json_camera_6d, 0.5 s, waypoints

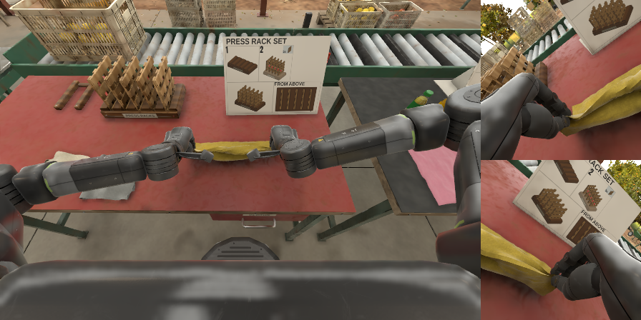R 116 -48 639, 0 28 96, -2 -96 28, 0, tips 16 40 124, 22 52 126, 4 49 125, -13 47 122, -28 49 110. L -169 -43 636, 0 28 96, 3 96 -28, 0, tips 13 -40 125, 21 -50 126, 4 -52 126, -12 -47 122, -28 -49 109. Base. Head 0 57. Camera 1415, 0 -53 -85
{"right": {"position": [0.116, -0.048, 0.639], "rotation": [-1.000, 0.015, -0.007, -0.016, -0.959, 0.282], "gripper": 0.000, "thumb": [0.016, 0.040, 0.124], "index": [0.022, 0.052, 0.126], "middle": [0.004, 0.049, 0.125], "ring": [-0.013, 0.047, 0.122], "little": [-0.028, 0.049, 0.110]}, "left": {"position": [-0.169, -0.043, 0.636], "rotation": [1.000, -0.023, 0.010, 0.025, 0.960, -0.278], "gripper": 0.000, "thumb": [0.013, -0.040, 0.125], "index": [0.021, -0.050, 0.126], "middle": [0.004, -0.052, 0.126], "ring": [-0.012, -0.047, 0.122], "little": [-0.028, -0.049, 0.109]}, "base": [0.000, 0.000, 0.000], "head": [0.001, 1.002]}

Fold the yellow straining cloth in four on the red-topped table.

{"right": {"position": [0.116, 0.004, 0.648], "rotation": [-1.000, 0.019, -0.008, -0.020, -0.976, 0.218], "gripper": 0.000, "thumb": [0.022, 0.082, 0.097], "index": [0.018, 0.024, 0.112], "middle": [0.006, 0.038, 0.118], "ring": [-0.013, 0.047, 0.122], "little": [-0.028, 0.049, 0.109]}, "left": {"position": [-0.168, 0.009, 0.644], "rotation": [1.000, -0.020, 0.014, 0.023, 0.977, -0.212], "gripper": 0.000, "thumb": [0.021, -0.085, 0.096], "index": [0.018, -0.024, 0.112], "middle": [0.005, -0.038, 0.118], "ring": [-0.012, -0.048, 0.122], "little": [-0.028, -0.049, 0.109]}, "base": [0.000, 0.000, 0.000], "head": [0.004, 1.001]}
